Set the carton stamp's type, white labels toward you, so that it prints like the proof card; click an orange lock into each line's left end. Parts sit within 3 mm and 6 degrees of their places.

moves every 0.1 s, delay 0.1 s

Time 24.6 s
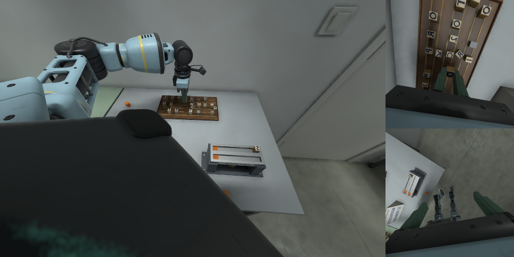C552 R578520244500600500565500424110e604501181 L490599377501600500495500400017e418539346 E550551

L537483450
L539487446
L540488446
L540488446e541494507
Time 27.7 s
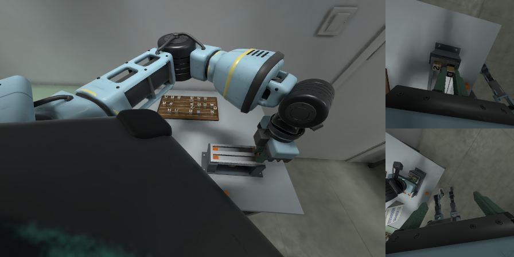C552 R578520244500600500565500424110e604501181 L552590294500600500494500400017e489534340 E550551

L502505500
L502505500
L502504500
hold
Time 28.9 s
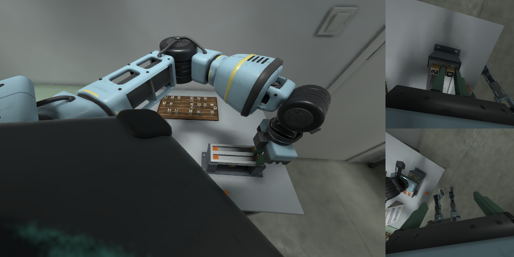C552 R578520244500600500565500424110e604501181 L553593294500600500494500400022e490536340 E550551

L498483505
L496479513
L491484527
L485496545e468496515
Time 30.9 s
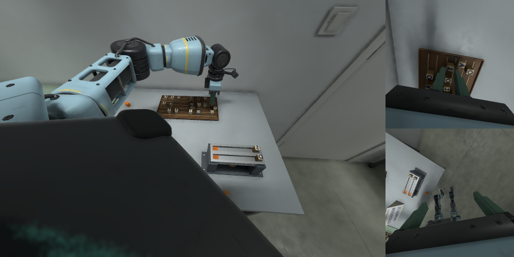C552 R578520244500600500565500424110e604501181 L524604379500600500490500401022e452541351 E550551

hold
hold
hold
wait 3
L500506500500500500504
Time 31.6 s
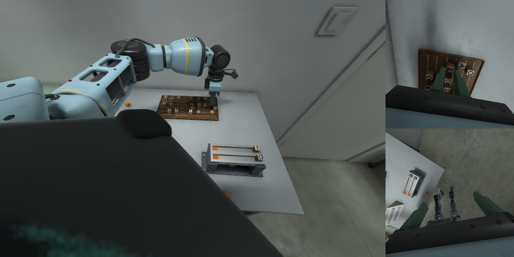C552 R578520244500600500565500424110e604501181 L524604379500600500490500401022e452541351 E550551

L499513500
L499516500
L500514500
L500508500
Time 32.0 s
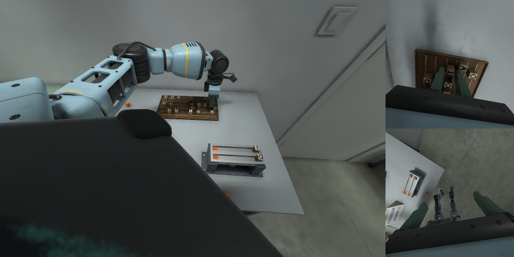C552 R578520244500600500565500424110e604501181 L524609379500600500490500401026e452543351 E550551

L500503500
hold
hold
L500500500500500500474
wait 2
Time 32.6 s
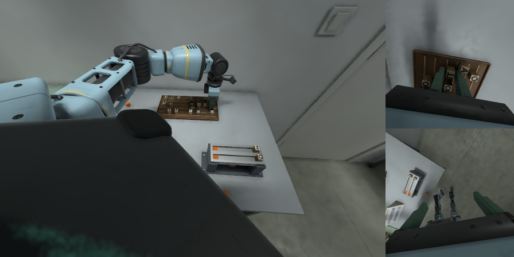C552 R578520244500600500565500424110e604501181 L523611379500600500490500401024e452544351 E550551

hold
L500496500
L500489500
L501480498
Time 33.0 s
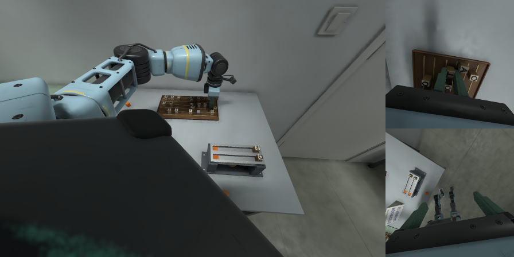C552 R578520244500600500565500424110e604501181 L523610379500600500490500401017e452544351 E550551

L502472494
L506469482500499500500e497485500
L511472463e499486500
L516477447e504489500
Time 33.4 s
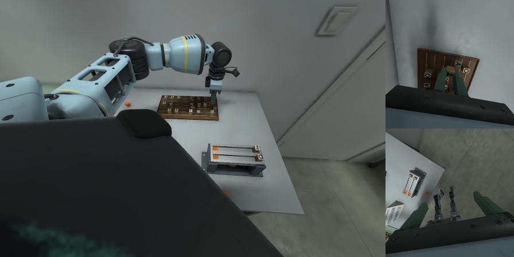C552 R578520244500600500565500424110e604501181 L525600376500600500491500400017e451540351 E550551

L519482438e510494500
L520483435499499500500e516493499
L520484433499498500500e524491497
L521483434
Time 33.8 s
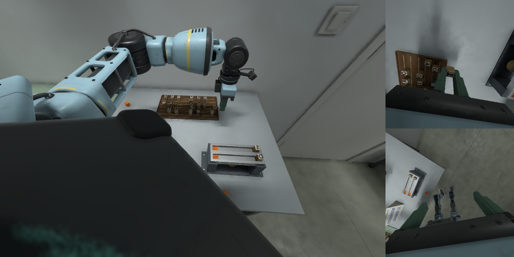C552 R578519244500600500565500424110e603500181 L532590350500600500491500400017e455535351 E550551

L521485434
L520485435500499500500
L520485437e541490488
L517491446499499500500e535490488
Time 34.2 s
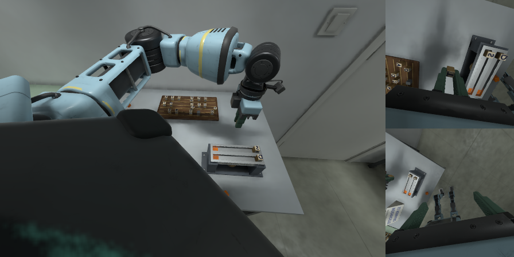C552 R578520244500600500565500424110e604501181 L542584322500600501493501400017e469533348 E550551

L513502459e527498490
L508511474
L503516489
L501514497
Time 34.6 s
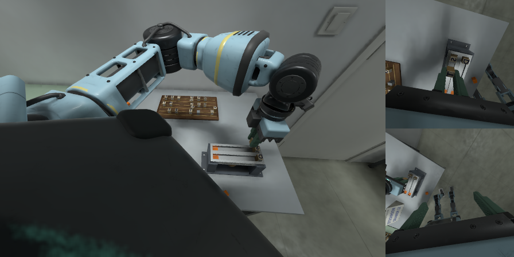C552 R578520244500600500565500424110e604501181 L547584303500600500494500400017e481531344 E550551

L500511500
L500506500
hold
hold
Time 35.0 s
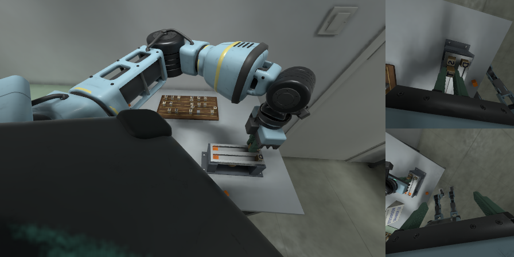C552 R578520244500600500565500424110e604501181 L548588303500600500494500400017e482533344 E550551

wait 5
L500501500
L500502501
L500504501
L500505501
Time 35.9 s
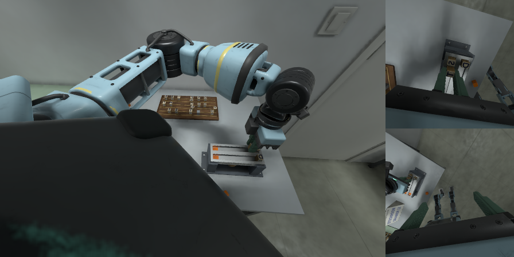C552 R578520244500600500565500424110e604501181 L548589303500600500494500400017e482534344 E550551

L500505500
L500505500
L500505500
L500505500
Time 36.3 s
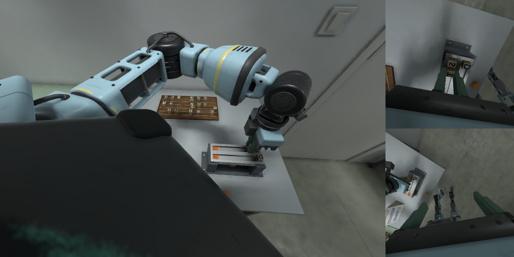C552 R578520244500600500565500424110e604501181 L548590303500600500494500400017e482535344 E550551

L501503500
L503502500
L504501500
L504500500
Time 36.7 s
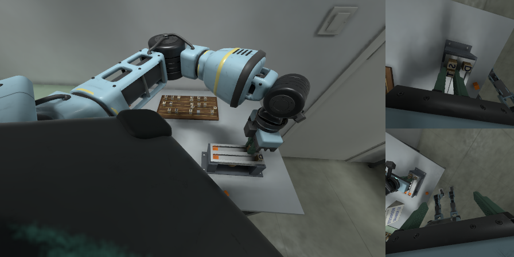C552 R578520244500600500565500424110e604501181 L548592303500600500494500400017e482535344 E550551

L503500500
hold
hold
hold
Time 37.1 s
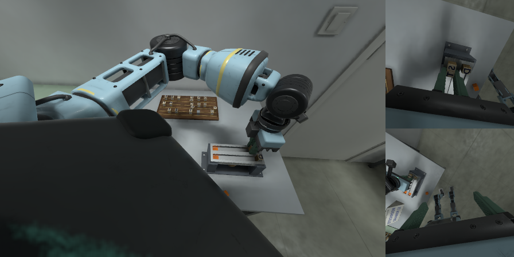C552 R578520244500600500565500424110e604501181 L549592303500600500494500400017e483536343 E550551

L500500500500500500510
L500500500500500500505
hold
hold
L500496500
